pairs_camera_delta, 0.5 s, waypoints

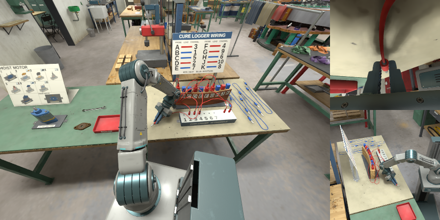R -59 77 816, -52 83 21, 67 54 -50, 12. Base. Head -77 47. Camera 680, 0 -68 -73

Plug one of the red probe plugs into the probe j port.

position x=+3 y=-72 z=-83 rotation rx=+11.7 ry=+1.6 rz=-7.7 grip=-12 | base forward=+0 left=+0 turn_left=+0.0
